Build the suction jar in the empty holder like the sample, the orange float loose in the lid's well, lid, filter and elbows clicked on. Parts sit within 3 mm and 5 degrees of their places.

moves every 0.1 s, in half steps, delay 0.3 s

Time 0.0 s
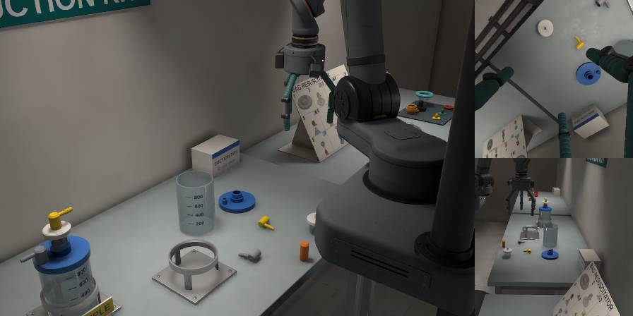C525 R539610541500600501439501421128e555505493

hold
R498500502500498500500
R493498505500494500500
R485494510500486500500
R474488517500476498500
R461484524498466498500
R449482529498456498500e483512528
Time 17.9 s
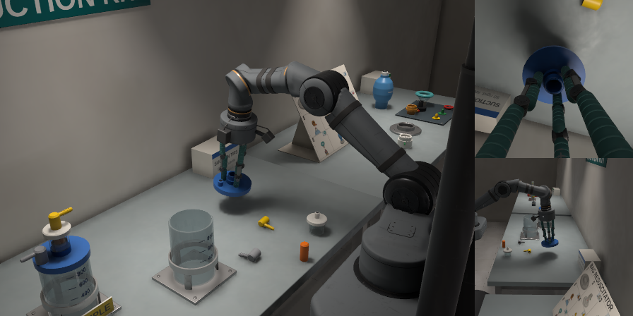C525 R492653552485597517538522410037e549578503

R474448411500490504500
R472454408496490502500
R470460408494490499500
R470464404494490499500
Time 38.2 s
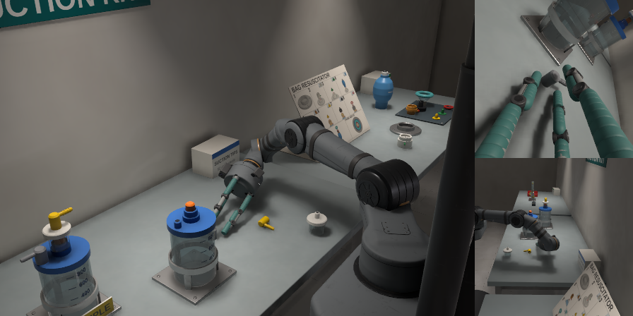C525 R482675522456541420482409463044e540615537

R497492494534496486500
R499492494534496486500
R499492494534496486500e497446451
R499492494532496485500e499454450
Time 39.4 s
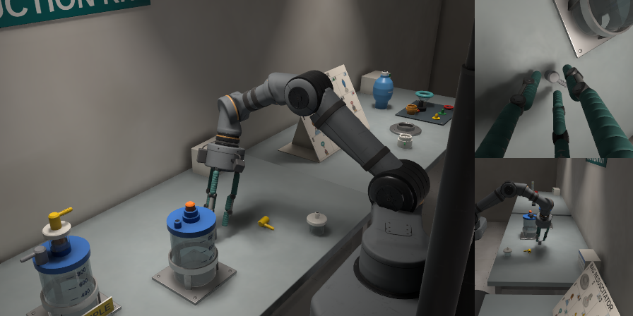C525 R480669518484594471466467412044e537580507

R497496494530496485500
R497500494523496488500
R498504496515496492500
R500502500507498495500
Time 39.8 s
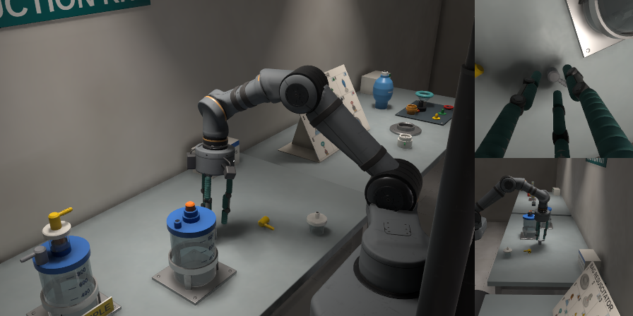C525 R479668517496600493466492406044e533575498

hold
hold
hold
R498504498500506500500
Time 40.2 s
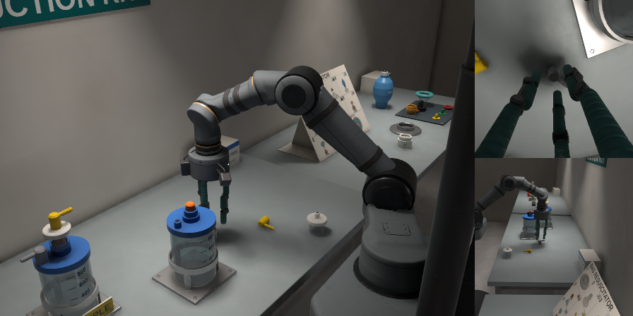C525 R479668516500600500468500405044e530575495

R498506498500512500500
R498508498500518500500
R498510498500522500500
R498512498500524500500
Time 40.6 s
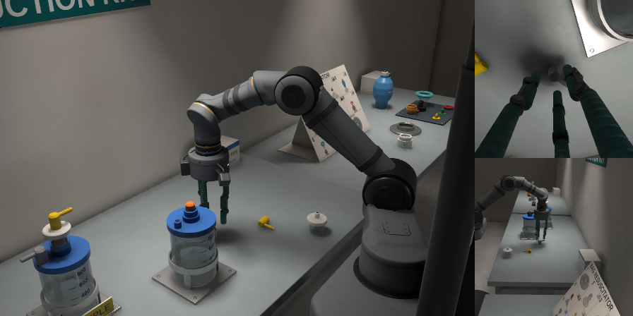C525 R478669516500600500464500407044e530575495

R498514500500522500490
R498520500500514500500
R498526500500506500500
R500520500
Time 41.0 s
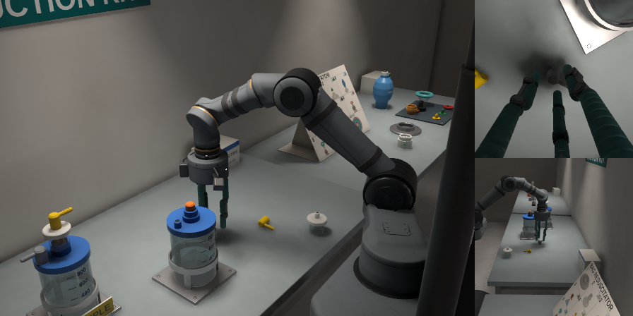C525 R478671516500600500449500414044e529577495

hold
hold
R500498500502500500466
hold
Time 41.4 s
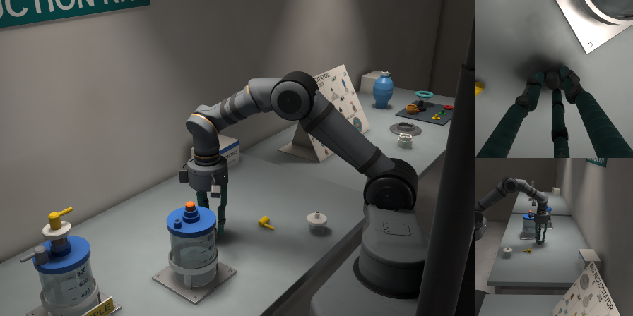C525 R478675516500600500446500416034e528578496

R500500500500500500500
hold
hold
hold
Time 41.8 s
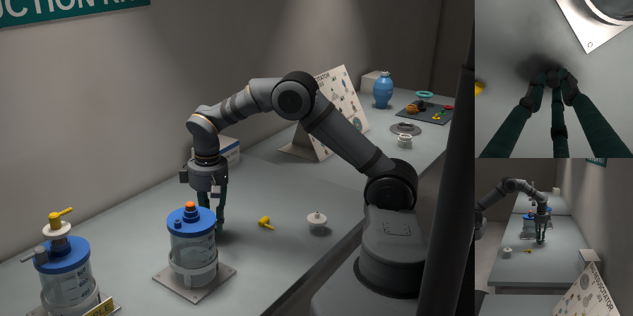C525 R478675516500600500446500416023e528578495

hold
hold
hold
hold
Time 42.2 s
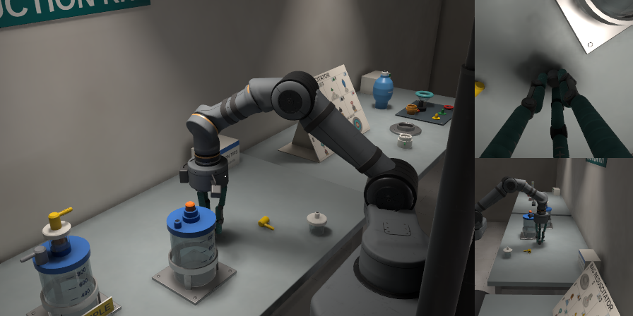C525 R478675516500600500446500416022e528578496

R500478500500496502500
R498454498502490504500e519484492
R497436494503478506500
R495426487507470511500
R492422479509466513500
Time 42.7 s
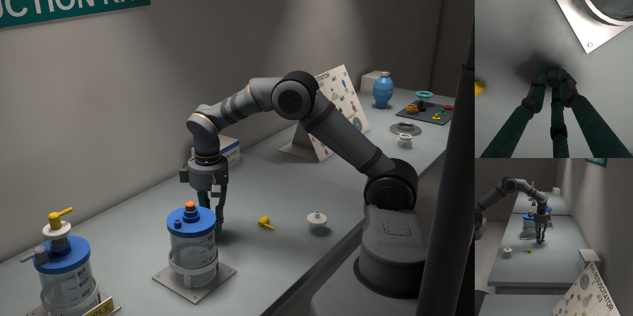C525 R478672516499600500448500415022e531576495

R491422475509466511500
R487426468509464511500
R486430464511466511500
R484430458513466511500
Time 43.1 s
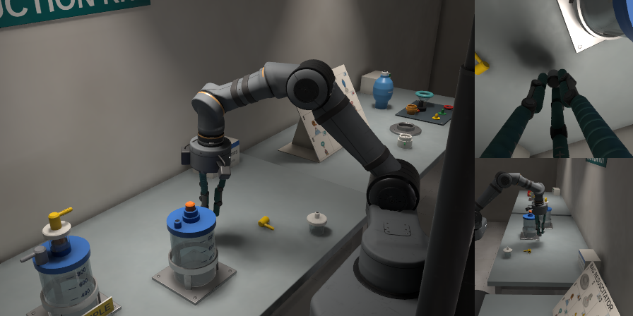C525 R477656512490599505468501405022e539568489

R485430454513464509500
R483434452512464503500
R482436448510464497500
R480438442507464491500
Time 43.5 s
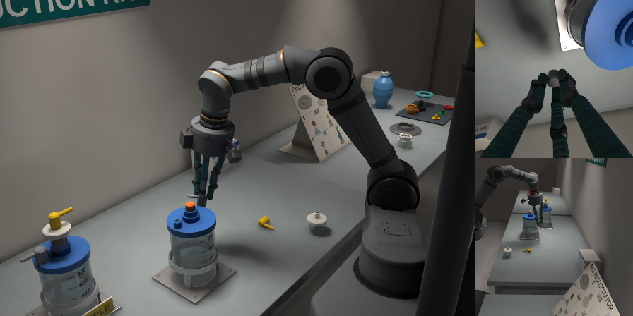C525 R474640504480597510493509401022e546561483

R483444438502466486500
R481452436500466484500
R481460434498466482500
R480470429498466482500
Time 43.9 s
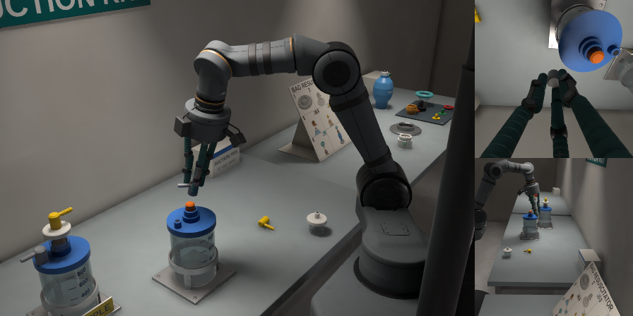C525 R470626492479597510521515403022e542559479

R478486427496466481500
R481516436496466483500
R485542450494468485500
R493548471495474489500
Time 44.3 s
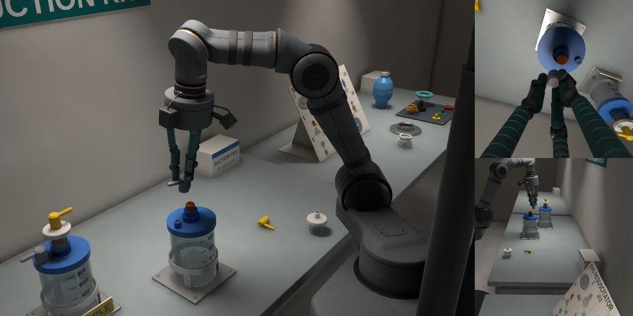C525 R466618478490599505546509412022e528560473

R497540490497482494500
R500522498
R502508500498498500500
hold
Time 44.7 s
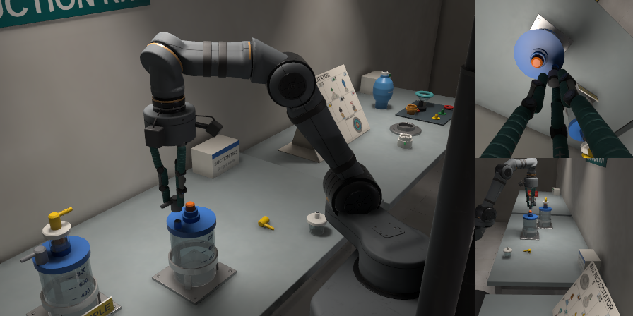C525 R463626468499600501565501424022e521563471

hold
R498508500500494500500
R498516500500490500500
R498520500500492500500
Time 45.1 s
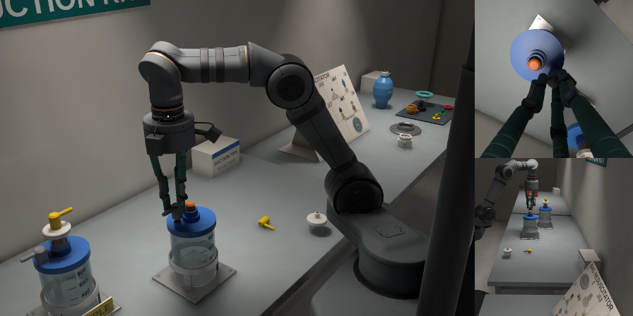C525 R463628468500600500566500425022e521563471

R500520502e500512504
R500522500
R500524500
R500512500
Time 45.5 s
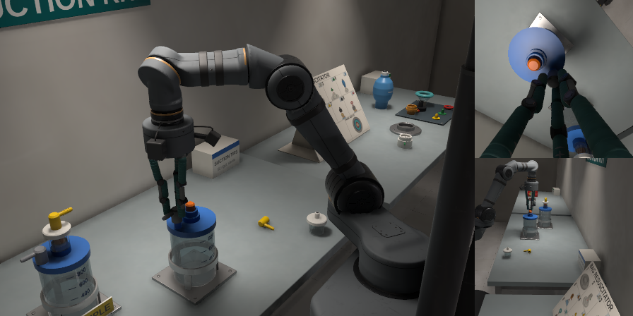C525 R463631468500600500570500429022e521564472

hold
hold
R500512500
R500520500
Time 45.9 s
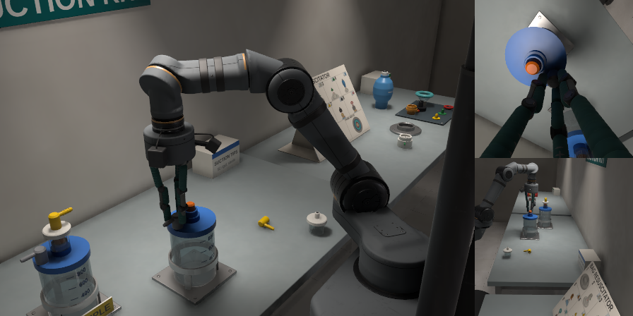C525 R463634468500600500570500429022e522565472

R500526500
R500530500
hold
hold
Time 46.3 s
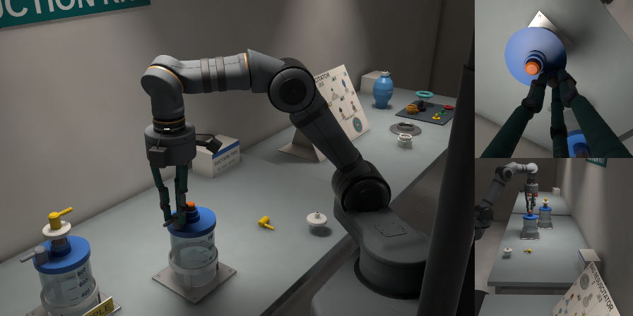C525 R463634468498600500570501429022e522565472

R498516500
R498504500
R500494500
R500488500
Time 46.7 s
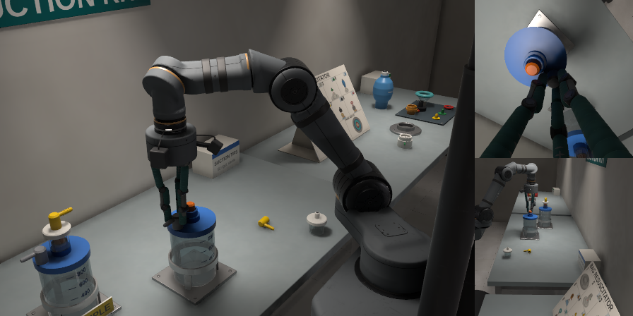C525 R463635468498600500570501429022e522565472

R502488500
hold
hold
R500502500
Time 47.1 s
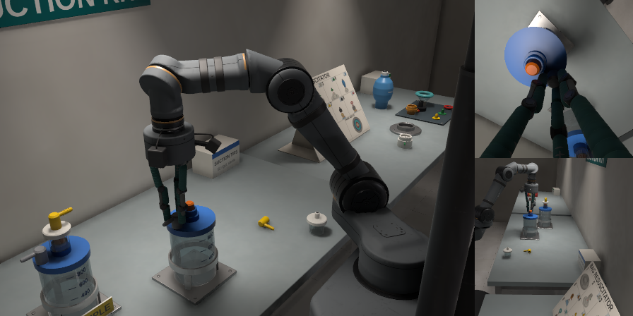C525 R463633468499600500570500429022e522565472

R500508500
R500508500
R502504500500500498510
R502500500500500500505
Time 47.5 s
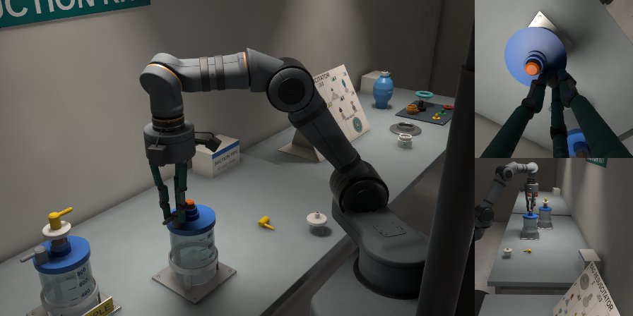C525 R463634469500600500570500429022e522565472

hold
R500502500
hold
hold
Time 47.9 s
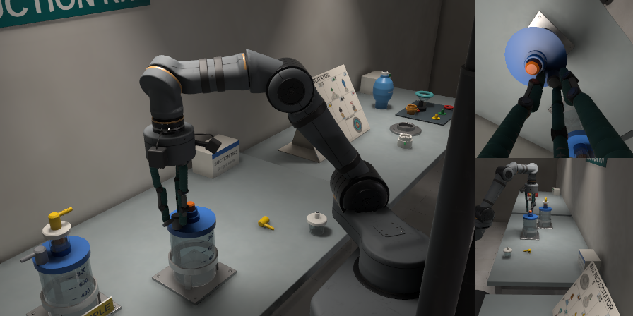C525 R463634468500600499570500429027e522565472

hold
R500476500
R502454502502502500512
R514446516504514504500
R533456534507528507500
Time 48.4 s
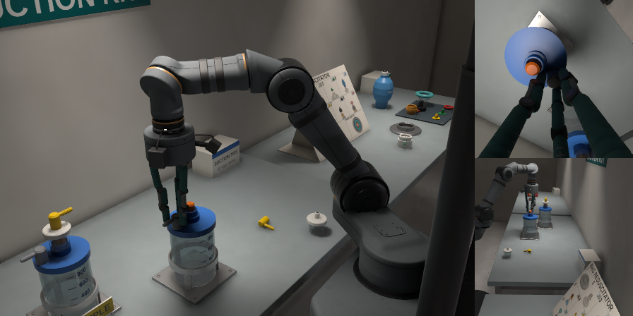C525 R463634469500600500570500429027e522565472

R548478554507534511500
R552504558507534513500
R552520560507534513500
R552526560504534515500
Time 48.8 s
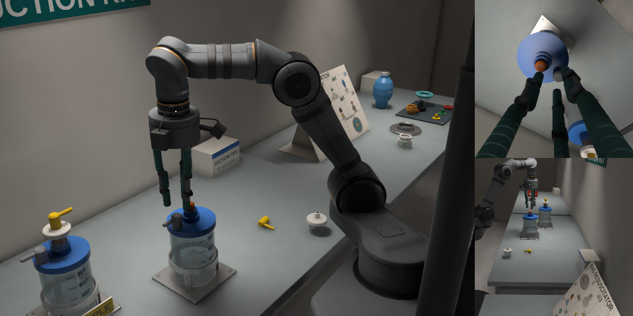C525 R467624473496600503560505420039e531560474

R552530558504534515500
R552532558504534515500
R550534556502534516500
R548538556500534516500
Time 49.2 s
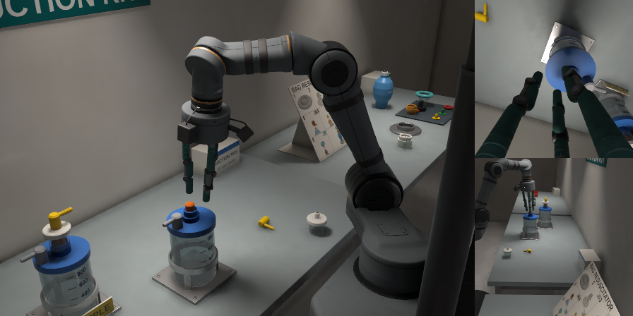C525 R479628487487599510536514408039e550557477

R550540558501534512500
R550544558501536508500e542504499
R550548558499536506500e532508500
R552550558498536504500
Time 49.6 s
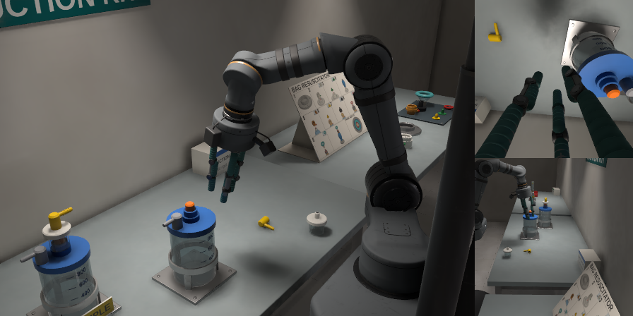C525 R490636499479596516510518402039e564555478

R550552558498538504500
R548554558498538504500
R546556553498536500500
R545558551496536498500
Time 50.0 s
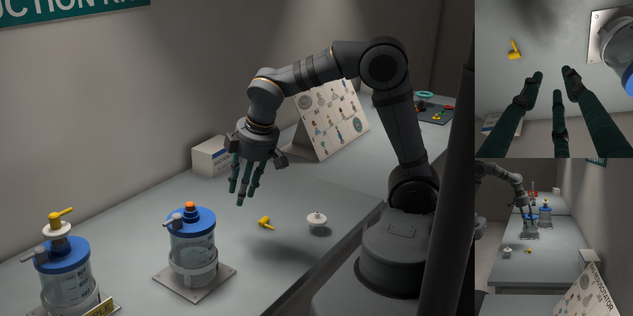C525 R501647511479596521482517403039e569557479

R537562548495536493500
R530558541493534491500
R521550528495526493500
R510538517498518498500
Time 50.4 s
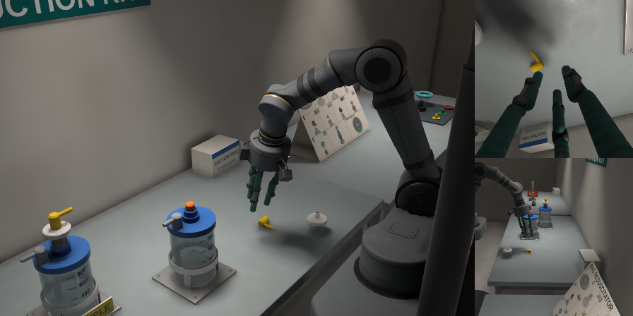C525 R511660523486596523456514411039e566560484

R505520507
hold
R500500500500500500500
hold
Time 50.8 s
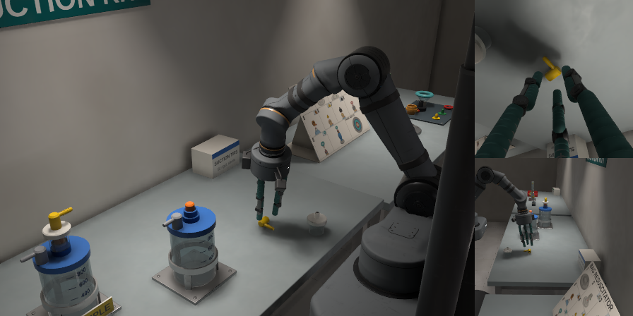C525 R514670528493598521442513420039e561564488

hold
R494516503
R491534509
R491540511
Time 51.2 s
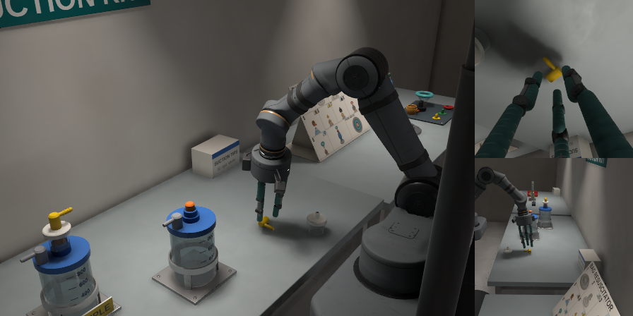C525 R514670528493598521442513420039e561564488

R495536508
R500522504
hold
R500500500
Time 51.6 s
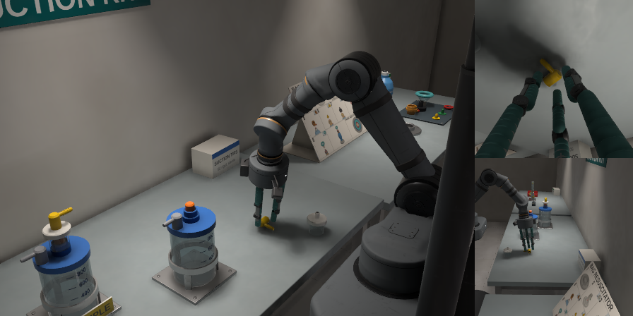C525 R513676530494598521442513420039e557568491

R500500500500500500484e504504496
Re504506496
hold
hold
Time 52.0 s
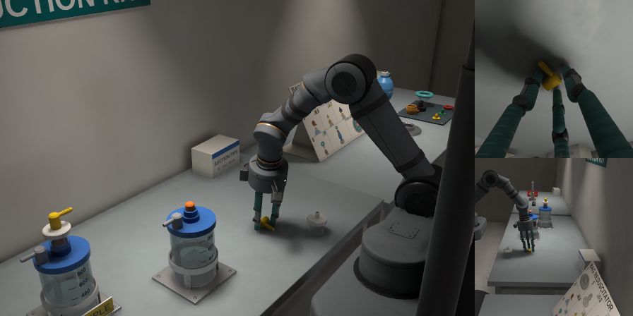C525 R513678530493598521442513420039e557569492

hold
hold
hold
hold
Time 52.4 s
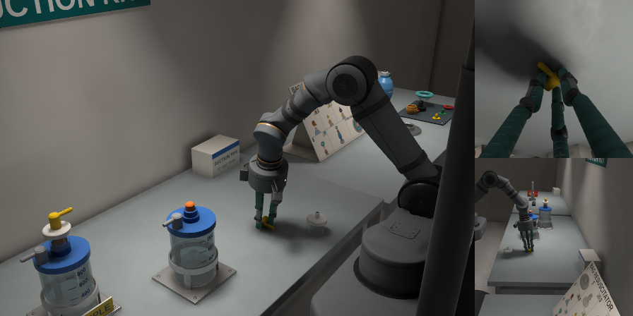C525 R513678530493598521442513420026e557569491

R500490500496500502500
R500480500488498503500
R502480500477494506500
R502486498469494509500
R500488498464492512500
R500490496462492514500
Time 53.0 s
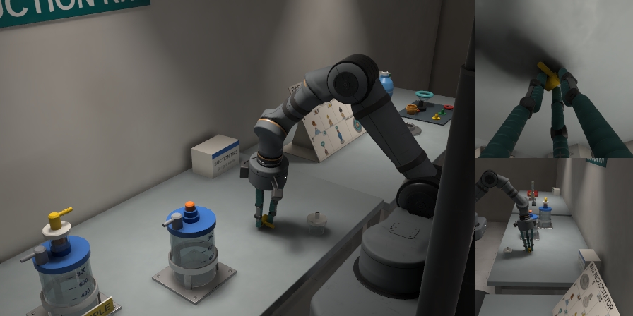C525 R513675530492599515442508419026e559568494

R500492496462492514500
R502494496462492514500
R503496494464492514500
R501496494464492516500
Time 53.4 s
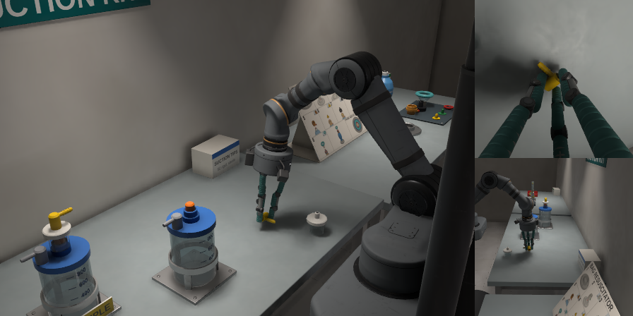C525 R513673530483598488447481417026e561570504

R503496494464492516500
R502498496464492514500
R503500494464494514500
R503502494466494516500
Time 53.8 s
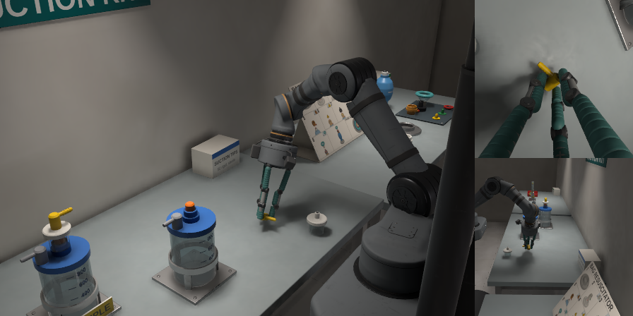C525 R514672529474589461456454423026e562578517

R505504494466494516500
R504504496464494516500
R502504496464494516500
R502506496464494516500
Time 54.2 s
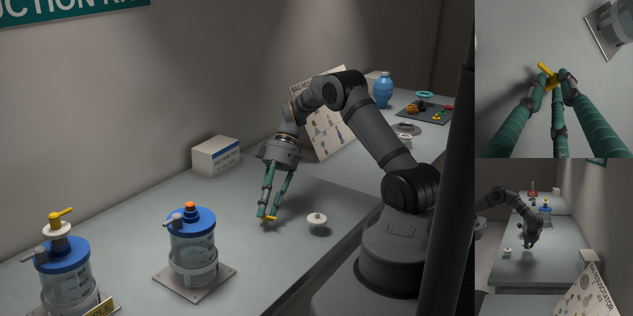C525 R515672528468572439466431436026e561590529

R502508496466496518500
R502510498468496517500
R502510502474496513500
R500512502481498508500
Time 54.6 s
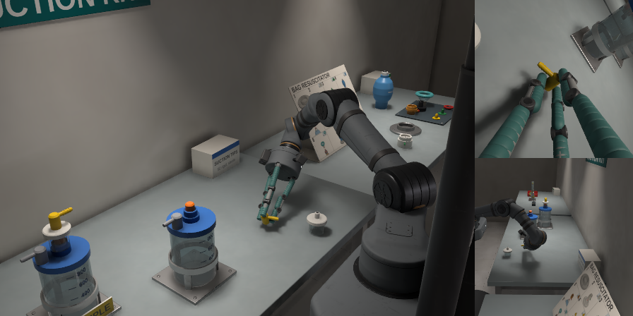C525 R516673527463549421478413456026e560607540

R502516502489500505500
R504518504
R502512504
hold
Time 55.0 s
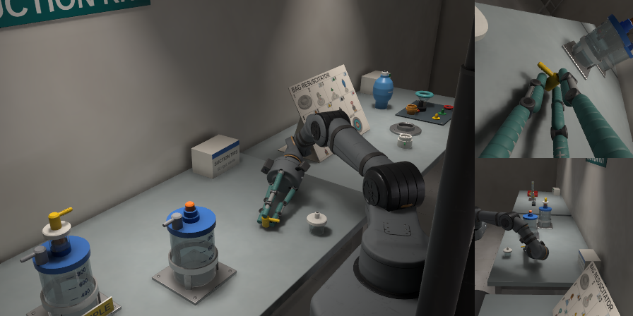C525 R516676527461531413487405471026e558620545

hold
hold
R500502500
R500504500
